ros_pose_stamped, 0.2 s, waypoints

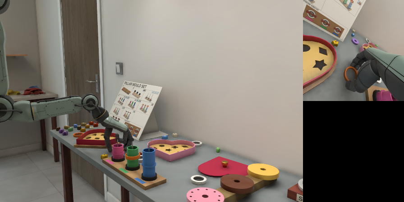R 484 -216 821, 0 0 -100, 84 -54 0, 51, tips 20 21 149, 31 91 150, 8 91 149, -13 49 72. Base. Camera -401 -1114 1262, 77 61 -17, 62 -79 -1
pose: {position: {x: 0.4843, y: -0.2160, z: 0.8208}, orientation: {x: -0.877, y: -0.481, z: -0.002, w: 0.001}}
gripper: {position: 0.0512}
thumb: {thumb_x: 0.0196, thumb_y: 0.0207, thumb_z: 0.1486}
index: {index_x: 0.0313, index_y: 0.0911, index_z: 0.1498}
middle: {middle_x: 0.0084, middle_y: 0.0909, middle_z: 0.1495}
ring: {ring_x: -0.0132, ring_y: 0.0486, ring_z: 0.0723}
base: {forward: 0.0000, left: 0.0000, turn_left: 0.000}

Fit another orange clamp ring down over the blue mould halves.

pose: {position: {x: 0.4843, y: -0.2161, z: 0.8297}, orientation: {x: -0.877, y: -0.481, z: -0.002, w: 0.001}}
gripper: {position: 0.0363}
thumb: {thumb_x: 0.0205, thumb_y: 0.0303, thumb_z: 0.1476}
index: {index_x: 0.0302, index_y: 0.0862, index_z: 0.1497}
middle: {middle_x: 0.0083, middle_y: 0.0866, middle_z: 0.1487}
ring: {ring_x: -0.0132, ring_y: 0.0497, ring_z: 0.0697}
